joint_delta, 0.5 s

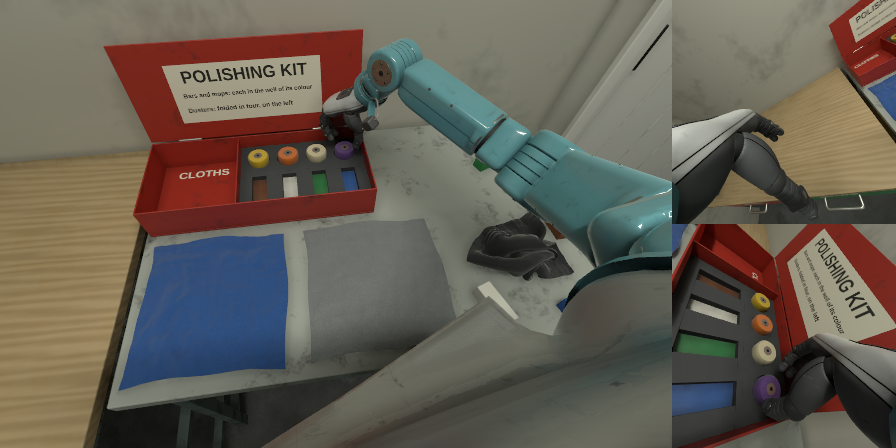R joints 46 40 -30 76 52 -64 -16, 598 -350 910, 3 -13 -99, 90 44 -3, 46, tips 16 16 124, 21 77 125, 4 77 125. L joints 65 117 -39 123 105 -66 16, 334 459 1198, 0 0 -100, -100 0 0, 96, tips 15 12 123, 21 -106 124, 4 -106 125. Torso joints 344. Base. Head -31 54. Camera 118 -38 1390, 50 -30 -81, -52 -85 0

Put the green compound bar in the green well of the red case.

R446607572587559467542501t499500500i501501500m500501500 L500500499499500500499500 B500500500 E501500
